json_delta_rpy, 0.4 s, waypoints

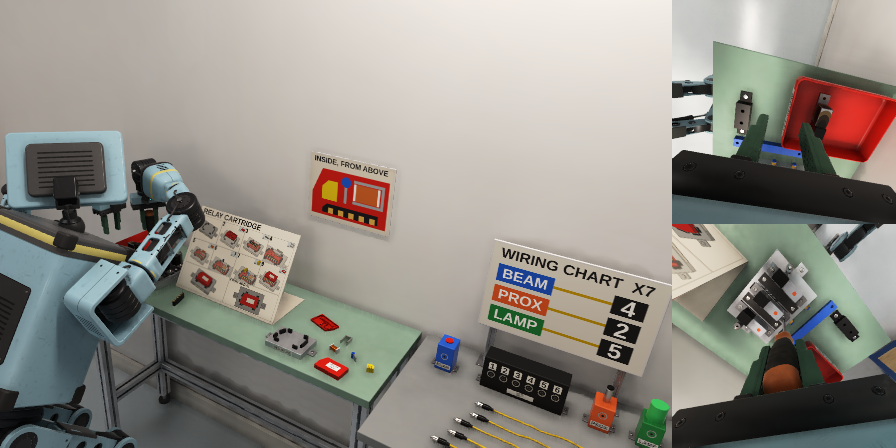R 480 78 193, 1 0 -100, -85 52 -1, 29. L 464 269 131, 0 0 -100, 100 0 0, 40. Base. Camera -694 -1318 979, 81 44 -40, 50 -86 6

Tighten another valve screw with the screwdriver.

{"right": {"position": {"x": -0.1, "y": 0.2, "z": 0.2}, "rotation": {"roll": -0.3, "pitch": 0.3, "yaw": 54.0}, "grip": 0.00}, "left": {"position": {"x": 0.1, "y": -0.2, "z": 0.2}, "rotation": {"roll": 0.0, "pitch": 0.1, "yaw": 0.0}}, "base": {"forward": 0.0, "left": 0.2, "turn_left": 0.0}}
